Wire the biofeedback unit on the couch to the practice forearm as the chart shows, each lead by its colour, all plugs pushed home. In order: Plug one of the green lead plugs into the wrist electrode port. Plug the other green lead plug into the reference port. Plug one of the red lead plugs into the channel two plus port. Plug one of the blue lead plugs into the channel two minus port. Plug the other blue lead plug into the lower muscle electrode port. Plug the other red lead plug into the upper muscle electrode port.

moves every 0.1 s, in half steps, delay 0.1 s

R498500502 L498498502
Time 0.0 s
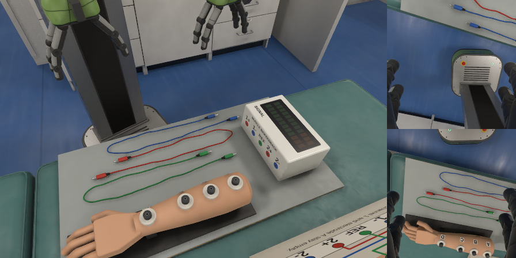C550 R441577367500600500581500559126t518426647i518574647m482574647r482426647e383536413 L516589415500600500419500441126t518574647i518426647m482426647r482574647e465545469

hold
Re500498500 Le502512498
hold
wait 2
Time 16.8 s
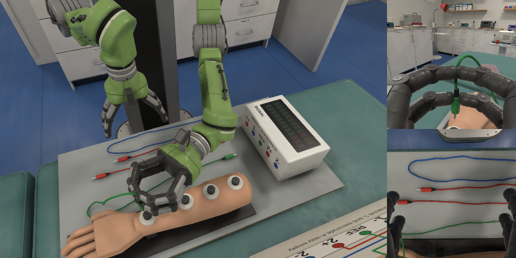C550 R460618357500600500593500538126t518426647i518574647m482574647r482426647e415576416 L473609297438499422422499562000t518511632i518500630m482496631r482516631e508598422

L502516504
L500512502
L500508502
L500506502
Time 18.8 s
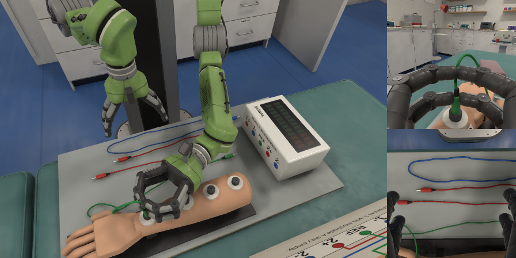C550 R460617358500600500593500538126t518426647i518574647m482574647r482426647e415576416 L474616297438498422422499562000t518511632i518500630m482496631r482517631e508598420

L500498502
L500494502
hold
hold
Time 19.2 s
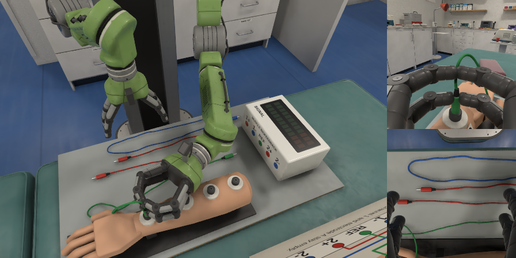C550 R460618357500600500593500538126t518426647i518574647m482574647r482426647e415576416 L474616297438499422422499562000t518511632i518500630m482496631r482517631e508598421

Lt501479483i500527475r500469478
Lt501484487i500518483m500521482r500475484
Lt500497494i500499495m500502494r500489494
Lt500506498i500484500m500487499r500500499
Lt500507499i500482501m500485499r500502500
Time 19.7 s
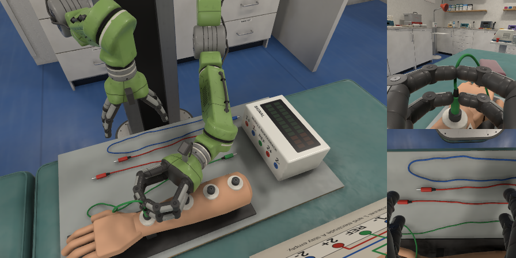C550 R460617357500600500593500538126t518426647i518574647m482574647r482426647e415576417 L474616297438499422422499562000t518512629i518496628m482493630r482515630e508598421

Lt500508501i500482502m500485500r500503501
Lt500504501i500492501m500493501r500503501
Lt500501500i500498500
L502500506m500501500
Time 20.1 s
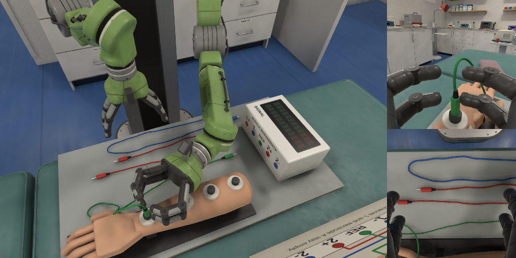C550 R460618357500600500593500538126t518426647i518574647m482574647r482426647e415576416 L474616297438498422422499562022t518519630i518481630m482480630r482519631e508598421

L509494522500500498500t500499500m500502500
L516486541504502496500i500501500r500499500
L520476549512506490500
L520468547519510483500
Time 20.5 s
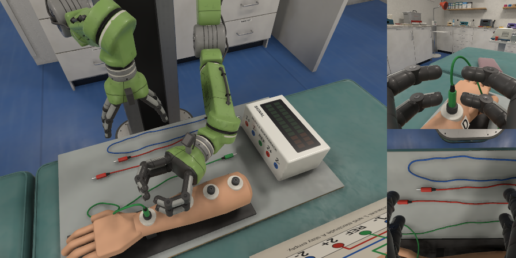C550 R460618357500600500593500538126t518426647i518574647m482574647r482426647e415576416 L476613304436504423423499564020t518518630i518482630m482482630r482519631e509600428

L522474541523510477500
L527488537527510475500
L531498535527512475500e508496498
L533504537527512473500
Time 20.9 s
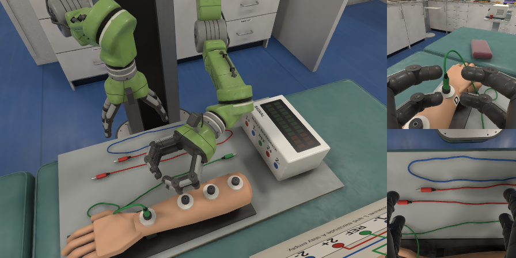C550 R460618358500600500593500538126t518426647i518574647m482574647r482426647e415577416 L482611312434527430427500569020t518518630i518482630m482482630r482518631e510599431

L535512537527512473500
L537512537525512473500
L537514537525512473500
L537516537525512471500
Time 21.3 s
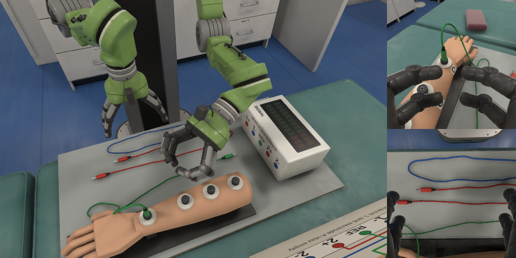C550 R460618358500600500593500538126t518426647i518574647m482574647r482426647e415577416 L489614320436551442433500574020t518518630i518482630m482482630r482518631e512597430

L537518537525512471500
L535518537523512471500
L535518537523514469500
L535516537523514469500
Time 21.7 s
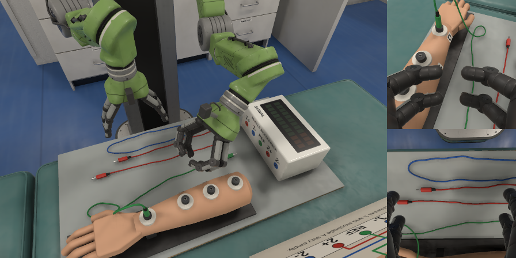C550 R460618357500600500593500538126t518426647i518574647m482574647r482426647e415577416 L496618327444569455438500578020t518518630i518482630m482482630r482518631e513595427

L535516535521512469500
L535520535521512469500
L535520537521512469500
L533520537521512469500
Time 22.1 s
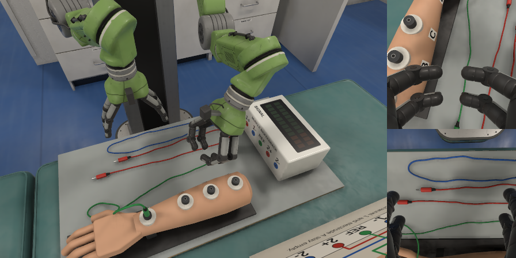C550 R460618358500600500593500538126t518426647i518574647m482574647r482426647e415577416 L505623336459587473445500584020t518518630i518482630m482482630r482518631e513592424

L531522535519512467500
L531524535519512467500
L531526535517512467500
L529530533517512467500
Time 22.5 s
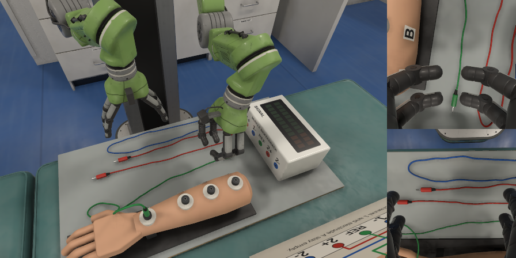C550 R460618358500600500593500538126t518426647i518574647m482574647r482426647e415577416 L512628344479597488452501588020t518518630i518482630m482482630r482518631e512590423

L527536531515512469500
L523538525513510470500
L513540517509506480500
L504536506506504488500
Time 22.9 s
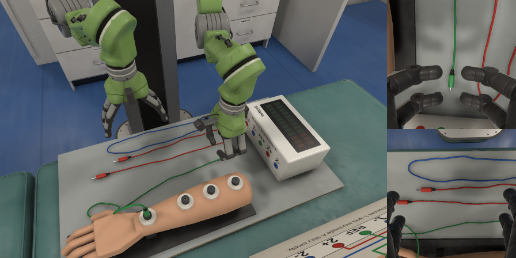C550 R460618358500600500593500538126t518426647i518574647m482574647r482426647e415577416 L517636349498600499459500591020t518518630i518482630m482482630r482518631e510592424

Re500498500 L500522502502502494500e496514498
L500506502
hold
hold
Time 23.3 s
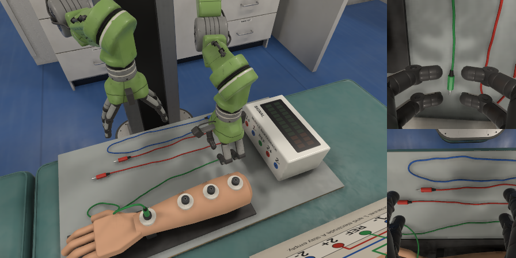C550 R460618357500600500593500538126t518426647i518574647m482574647r482426647e415576416 L517639349500600500459500591020t518518630i518482630m482482630r482518631e509594424

L496522500500506500500
L494544500500510500500
L494550500500508500500
L496542500
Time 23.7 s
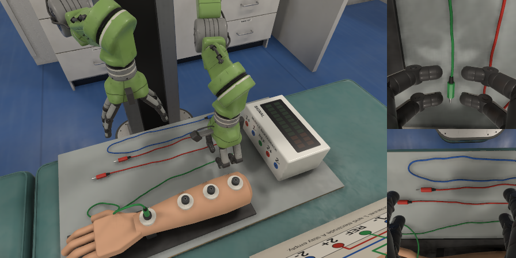C550 R460618357500600500593500538126t518426647i518574647m482574647r482426647e415576416 L517646349500600500464500593020t518518630i518482630m482482630r482518631e509596424

L498530500
L498520502
L500508502
hold
